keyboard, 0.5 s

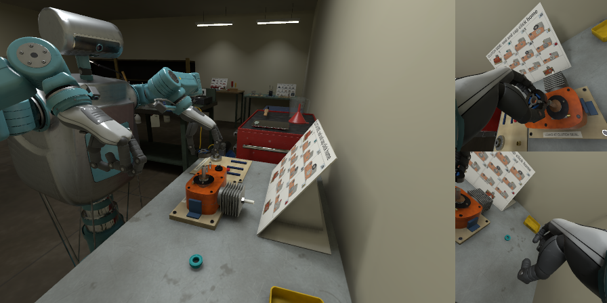R -208 196 354, 0 100 0, 95 0 -30, 28, tips 16 17 107, 16 76 108, 6 44 75. L -68 231 590, 0 100 0, -99 0 -11, 45, tips 16 -16 124, 24 -76 125, 6 -77 125. Base. Camera 430, 1 37 93, 100 -3 0

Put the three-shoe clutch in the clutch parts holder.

R> x1 L> a1 f27 w105 e8 x15
